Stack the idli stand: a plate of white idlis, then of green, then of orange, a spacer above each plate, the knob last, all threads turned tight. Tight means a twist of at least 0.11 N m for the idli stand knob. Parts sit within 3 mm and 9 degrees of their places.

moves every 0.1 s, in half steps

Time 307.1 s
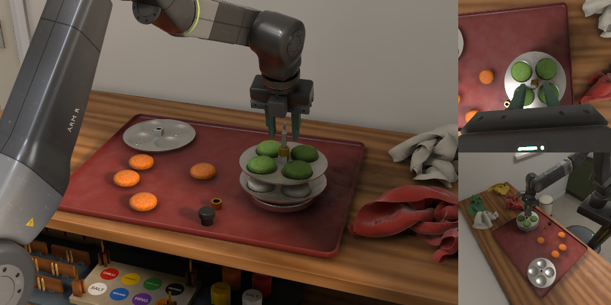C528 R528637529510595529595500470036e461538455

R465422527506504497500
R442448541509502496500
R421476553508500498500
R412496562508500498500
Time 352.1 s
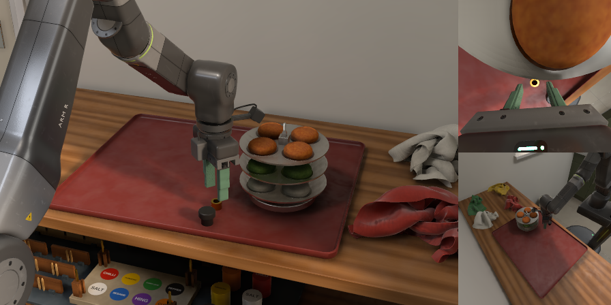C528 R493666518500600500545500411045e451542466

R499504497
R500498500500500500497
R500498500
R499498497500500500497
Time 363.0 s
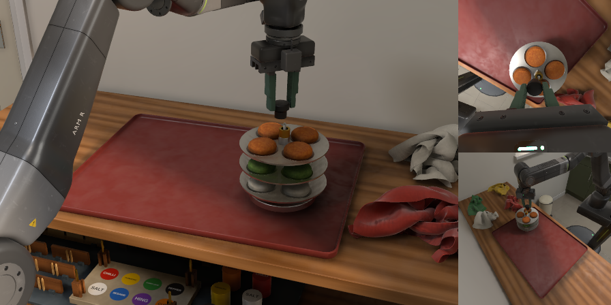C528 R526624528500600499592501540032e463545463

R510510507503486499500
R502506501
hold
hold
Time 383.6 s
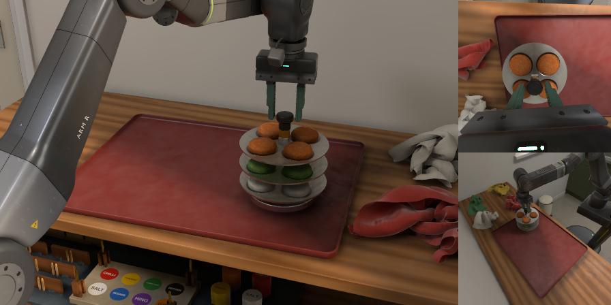C528 R528631529500600500401500517042e464547465

R498500499500404500500
R498498499500394500500
R497498496500392500500
R497498496502392501500
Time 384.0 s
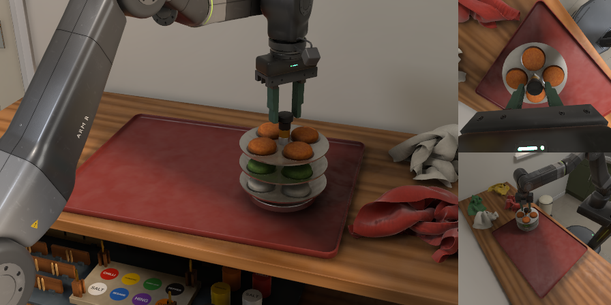C528 R527631529500600500418500443042e464547465

R498498499502394501500
R498498499500394500500
R499498497500392500500
R499498497500392500500
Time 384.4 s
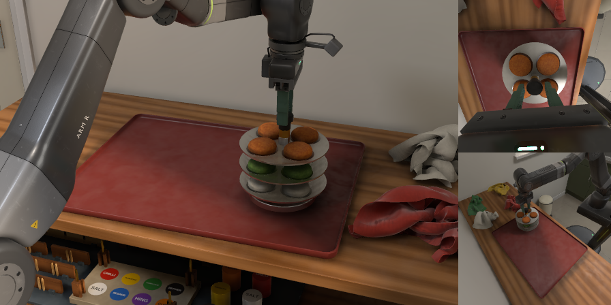C528 R527631529500600500486500401042e464547465

R499498497500392500500
R498498499500392500500
R498498499500394500500
R498498499500394500500
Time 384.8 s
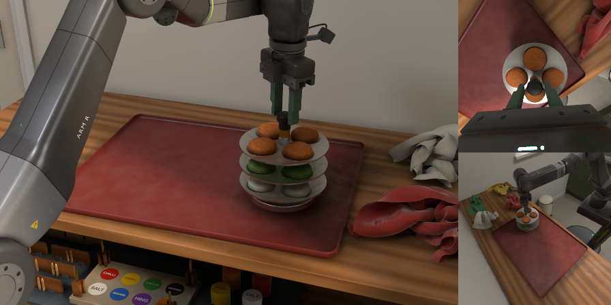C528 R527631529500600500563500422042e464547465

R499498497500392500500
R499500497500392500500
R499500497501394498500
R498498499501394498500
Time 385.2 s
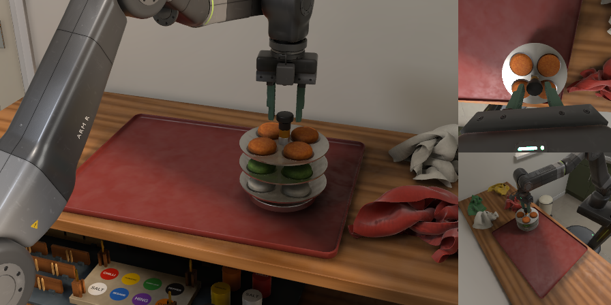C528 R528631529500600500600500493042e464547465

R496496498500392500500
R498498499500392500500
R499500497500392500500
R499498497500392500500
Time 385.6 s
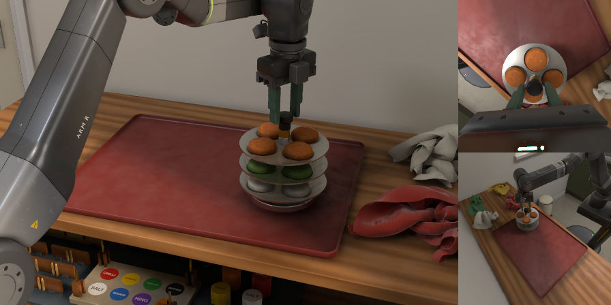C528 R527631529500600500573500568042e464547465

R498498499500394500500
R498498499500394500500
R499498497500392500500
R499498497500392500500
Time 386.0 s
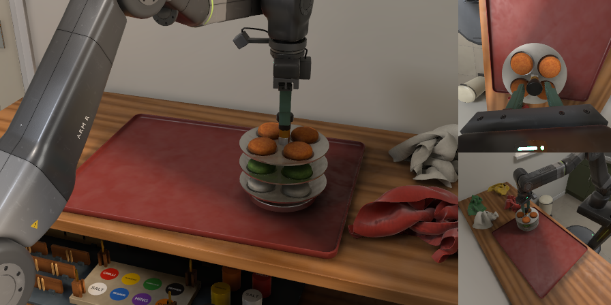C528 R527631529500600500500500600042e464548465

R498498499500396500500
R498498499501416498500
R499498497501440498460
R497498496500468500460
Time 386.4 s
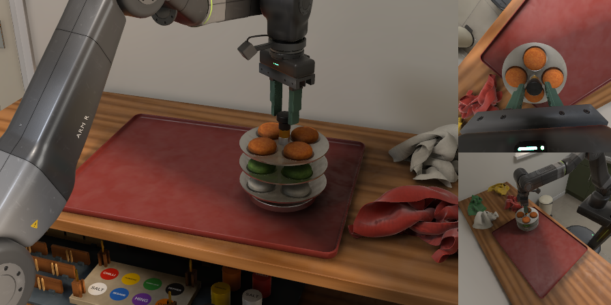C528 R527631529501600500440501580042e464547465

R498500499500490500460
R498500499500498500464
R498498499500504500500
R498500499500524500500
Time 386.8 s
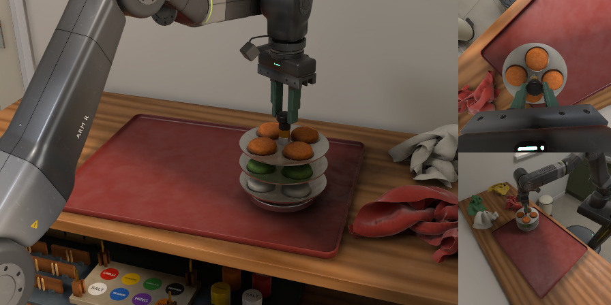C528 R527631529500600500437501578032e464547465

R498500499502548501500
R498500499502576501500
R498500499500596500500
R498500499500604500500
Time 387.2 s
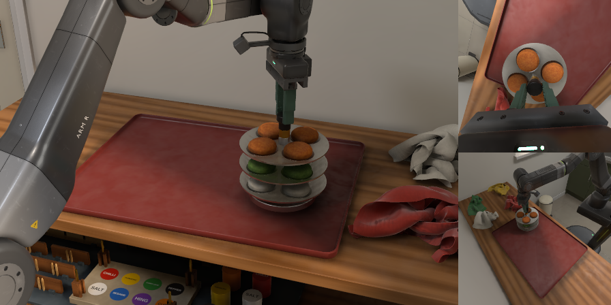C528 R527631529500600499486501599032e464548465

R498500499500606500500
R499500497500608500500
R499500497501608498500
R499500497501608498500
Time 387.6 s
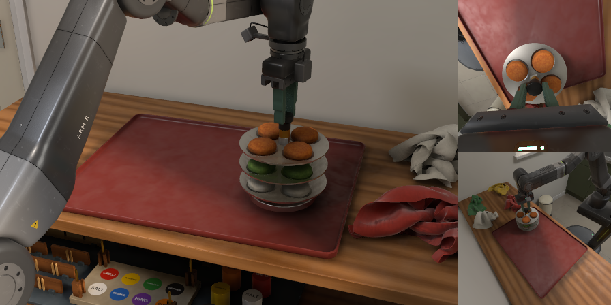C528 R527631529500600500563500578032e464548465

R499500497500608500500
R499500497500608500500
R497500496501606498500
R497500496501606498500
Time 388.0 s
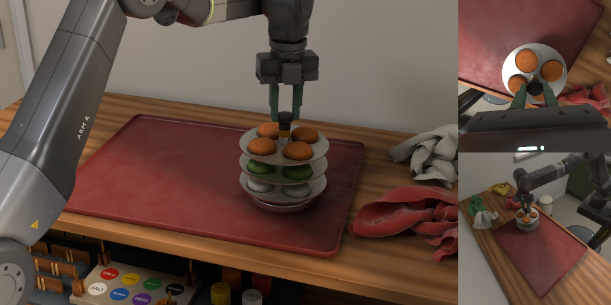C528 R527631529500600500600500507032e464548465

R497500496500608500500
R497500496500608500500
R497500496500608500500
R496500498500608500500
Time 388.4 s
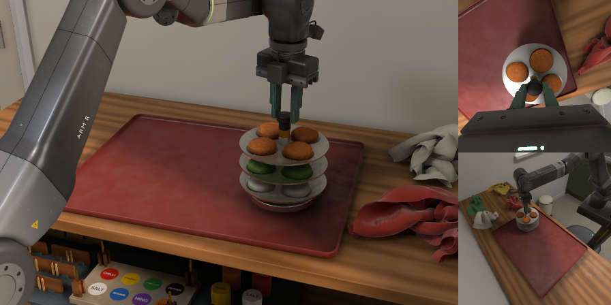C528 R528631529500600500573500432032e464547465

R496500498500606500500
R496500498500606500500
R496500498500608500500
R496500498500608500500
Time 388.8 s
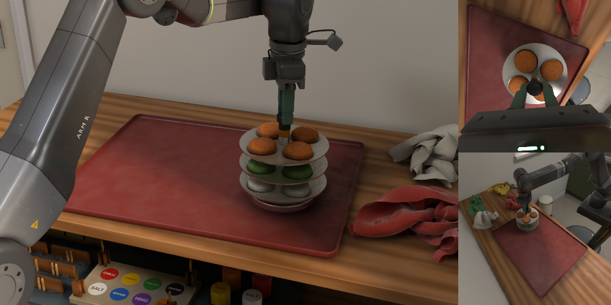C528 R528631529500600500500500400032e464547465

R496500498500606500500
R496500498500606500500
R496500498500608500500
R496500498500608500500
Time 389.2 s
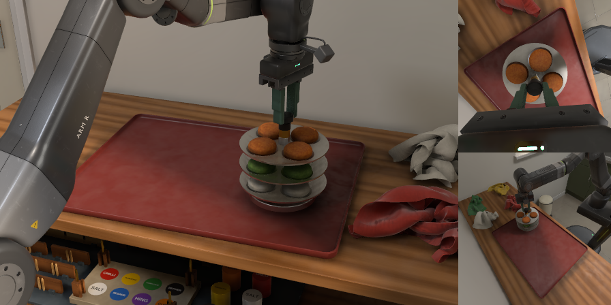C528 R528631529500600500427501432032e464547465

R496500498500608500500
R498500499500608500500
R498500499500602500500
R498500499500584500500
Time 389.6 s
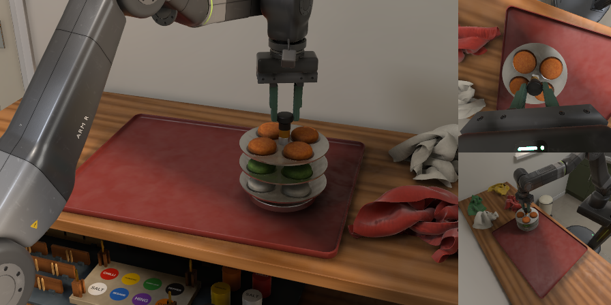C528 R527631529500600500400500506032e464547465

R498500499500560500500
R498498499500532500500
hold
hold
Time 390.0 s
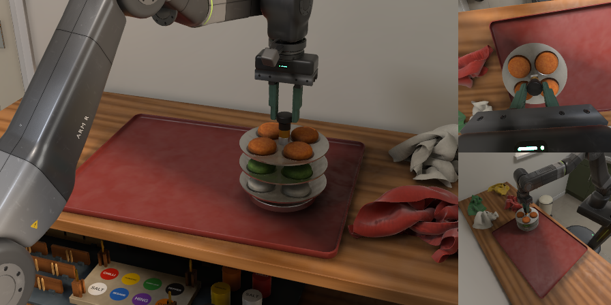C528 R527631529500600500406500535032e464547465

R498498499500500500510
hold
hold
hold
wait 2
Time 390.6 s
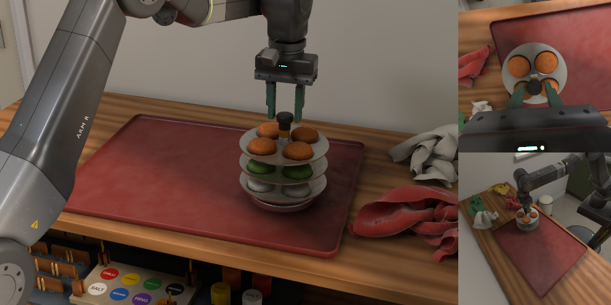C528 R527631529500600500406500534042e464547465

R499500497502496501500
R499500497502478501500
R499498497500454500500
R498498499500426500500
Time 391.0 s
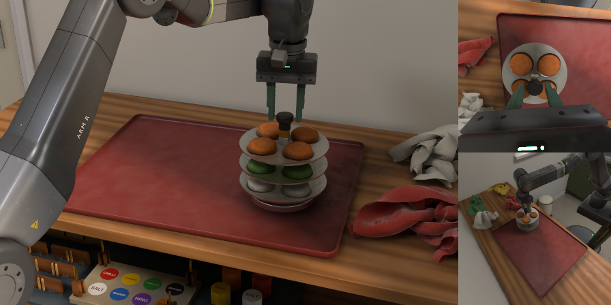C528 R528631529500600500400500510042e464547465

R498498499500404500500
R498498499501394498500
R498498499501392498500
R497498496500392500500
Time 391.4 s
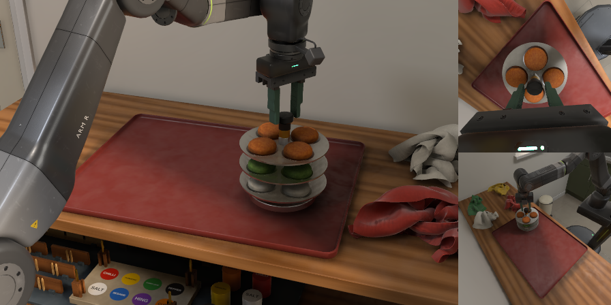C528 R527631529500600500424501435042e464547465

R499498497500392500500
R499498497500394500500
R498498499500394500500
R498498499500392500500
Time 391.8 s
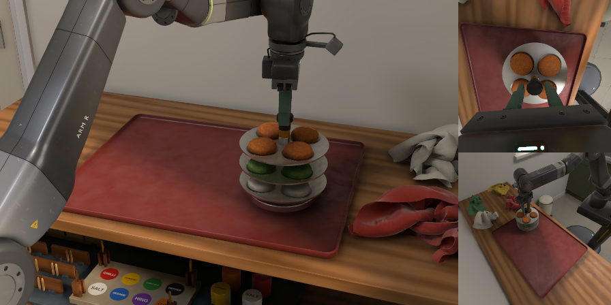C528 R527631529500600500496500400042e464547465

R498498499500392500500
R499500497500392500500
R499500497500392500500
R499498497500394500500
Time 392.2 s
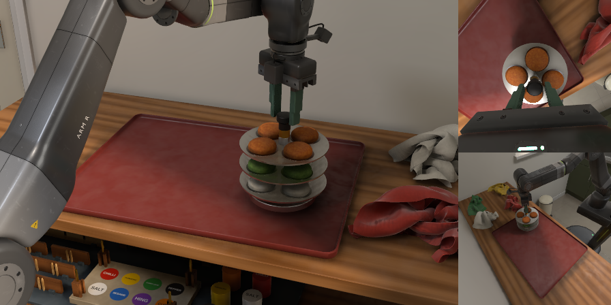C528 R527631529500600500571501429042e464547465

R498498499500394500500
R498498499500392500500
R498498499500392500500
R499498497501394498500
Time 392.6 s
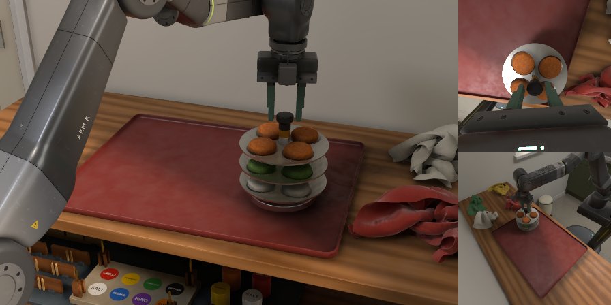C528 R527631529499600500600501504042e465548465

R499498497501394498500
R497498496500392500500
R496498498500392500500
R498498499500392500500
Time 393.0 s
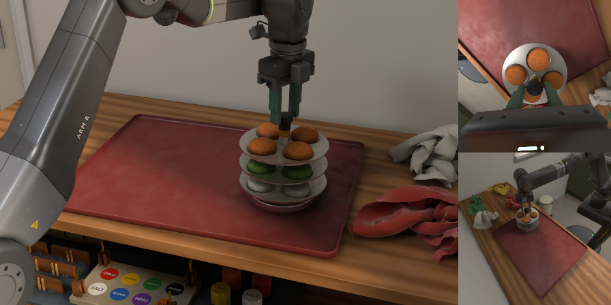C528 R527631529500600500565500576042e464547465

R498498499500392500500
R499500497500394500500
R499498497501394498500
R499498497501392498500
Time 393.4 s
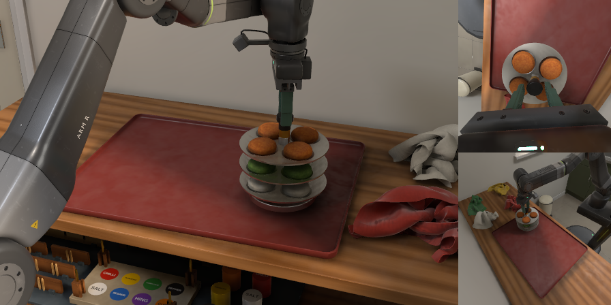C528 R527631529500600500489500599042e464547465

R498498499500396500500
R498498499500416500500
R498498499500440500460
R499498497500468500460
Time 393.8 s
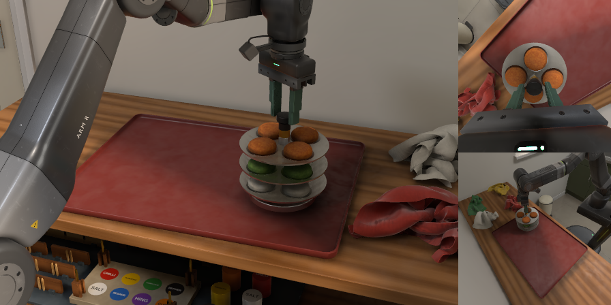C528 R527631529500600500437500578042e464547465

R499500497500490500460
R499500497500498500460
hold
hold
R498498499500506500500
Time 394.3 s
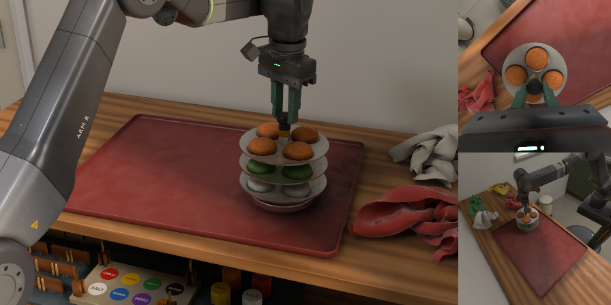C528 R528631529500600500436500577032e464548465

R498500499500524500500
R498500499500548500500
R498500499500576500500
R496500498500598500500
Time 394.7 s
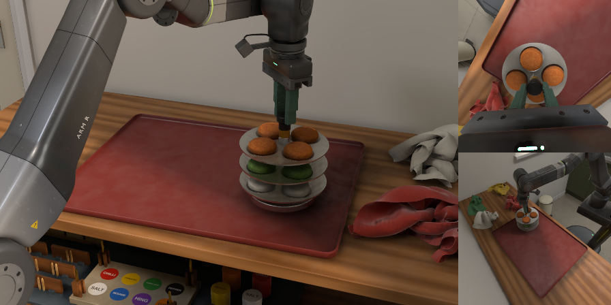C528 R528631529500600500467500594032e464548465

R496500498500608500500
R496500498500610500500
R498500499500610500500
R498500499500610500500
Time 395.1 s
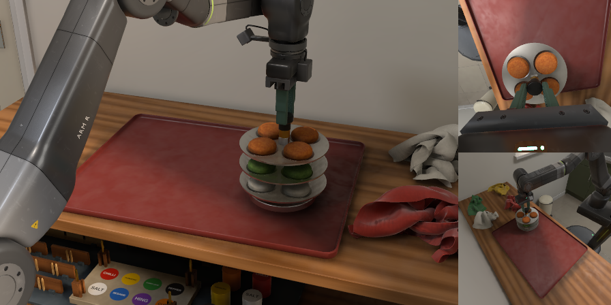C528 R528631529500600500548500588032e464548465

R496500498500610500500
R496500498500608500500
R496500498500608500500
R498500499500610500500
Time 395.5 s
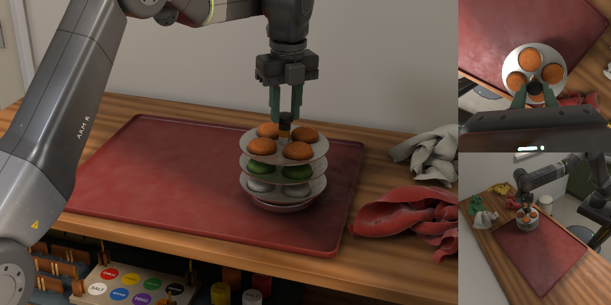C528 R528631529500600500597500524032e464548465

R498500499500610500500
R498500499500610500500
R498500499500610500500
R496500498500610500500
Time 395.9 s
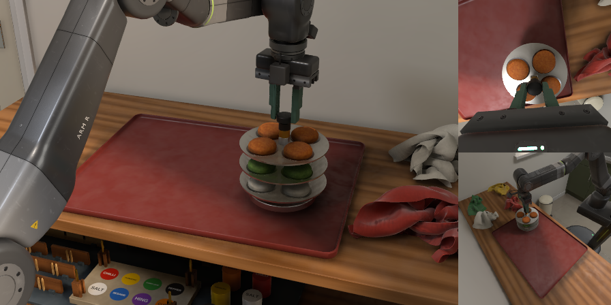C528 R528631529500600500582500443032e465548465

R496498498500610500500
R498498499500610500500
R498498499500610500500
R498498499500610500500
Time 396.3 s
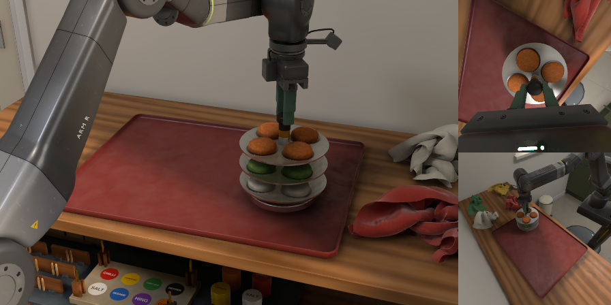C528 R528631529500600500512500401032e464547465

R498498499500610500500
R498498499500606500500
R498498499500586500500
R498498499500562500500
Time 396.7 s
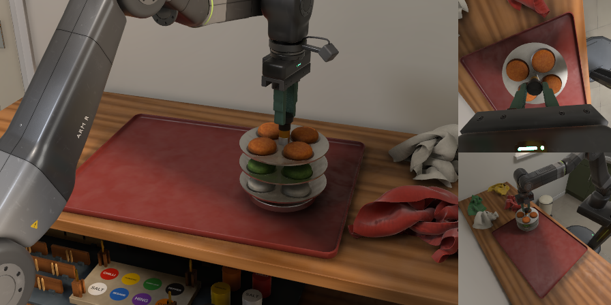C528 R528631529500600501441500419032e464547465

R498498499500534500500
hold
R498500499500504500500
hold
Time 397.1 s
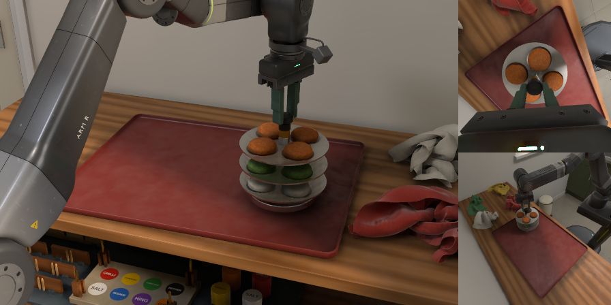C528 R527631529500600500430500428032e464547465

R498500499500502500528
hold
hold
hold
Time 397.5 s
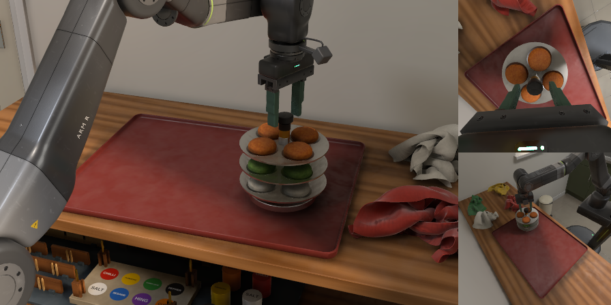C528 R527631529500600500430500429060e464548465

hold
hold
R497494496
R496480495
R493462492500500500507
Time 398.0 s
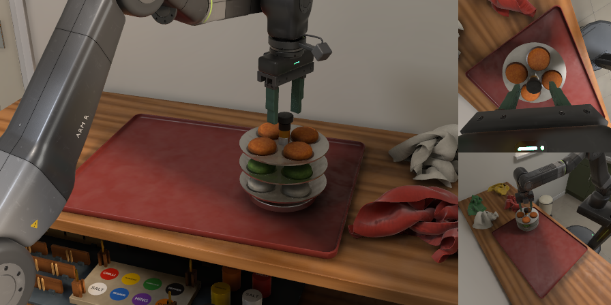C528 R527629529500600500430500429060e464547465

R478442477
R460432460501500498516
R444440443
R437458436500500500510
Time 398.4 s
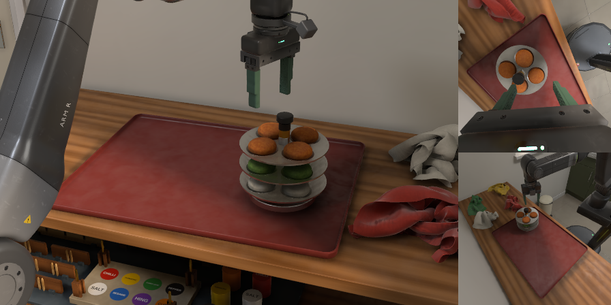C528 R518616519501600501430501429080e456536455

R449478448
R467490464
R484496483
hold
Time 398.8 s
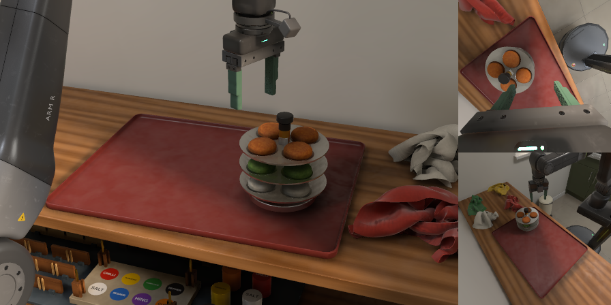C528 R511614513501600501430501429080e450530447

hold
hold
hold
hold
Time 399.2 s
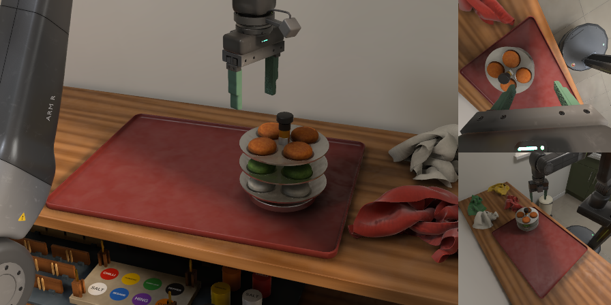C528 R511614513500600500430501429080e450530447

hold
hold
hold
hold
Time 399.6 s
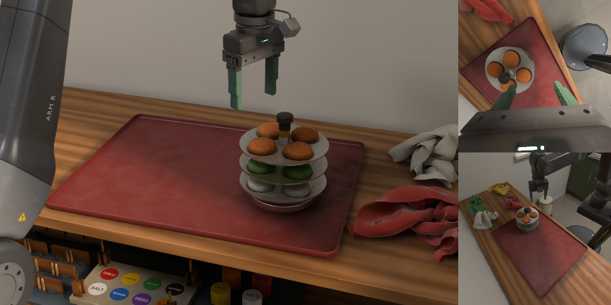C528 R511614513500600500430501429080e450530447

done
